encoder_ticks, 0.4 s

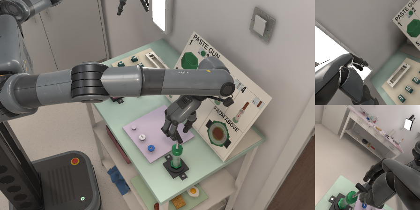R joints 113 58 -142 51 -49 114 -19, 540 -399 217, -5 -3 -100, -98 -20 6, 29, tips 17 24 123, 26 69 125, 6 69 125, -13 40 64. L joints 46 62 -21 123 57 -97 51, 571 219 268, 0 0 -100, -100 0 0, 96, tips 17 13 122, 29 -106 123, 6 -107 125, -18 -107 121. Torso joints 609. Base. Camera 287 -934 1038, 21 61 -76, 95 -32 0
3332,2702,434,2631,1496,3349,1829,29,17,24,123,26,69,125,6,69,125,-13,40,64,2568,2750,1807,3444,2697,943,2628,96,17,13,122,29,-106,123,6,-107,125,-18,-107,121,609,0,0,2048

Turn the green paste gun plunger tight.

3434,2831,550,2938,1121,3202,1493,29,17,23,123,25,70,125,6,70,125,-13,40,66,2570,2749,1805,3444,2697,942,2629,96,17,13,122,29,-106,123,6,-107,125,-18,-107,121,609,0,0,2048
